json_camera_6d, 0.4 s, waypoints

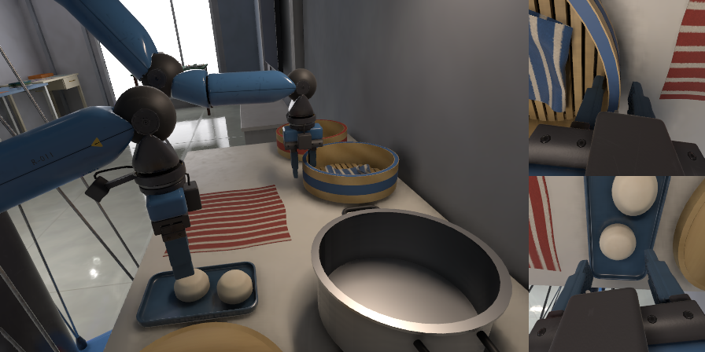R -133 124 490, 9 90 42, 33 37 -87, 68. L 105 -12 818, 9 90 42, -100 9 1, 34. Base. Camera 390, -9 -90 -42
{"right": {"position": [-0.133, 0.124, 0.490], "rotation": [0.941, -0.213, 0.262, 0.326, 0.371, -0.870], "gripper": 0.068}, "left": {"position": [0.105, -0.012, 0.818], "rotation": [0.032, 0.415, -0.909, -0.996, 0.092, 0.007], "gripper": 0.034}, "base": [0.000, 0.000, 0.000]}

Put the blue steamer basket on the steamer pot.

{"right": {"position": [-0.133, 0.124, 0.490], "rotation": [0.941, -0.213, 0.261, 0.326, 0.371, -0.870], "gripper": 0.068}, "left": {"position": [0.105, -0.012, 0.818], "rotation": [0.032, 0.416, -0.909, -0.995, 0.103, 0.012], "gripper": 0.000}, "base": [0.000, 0.000, -0.001]}
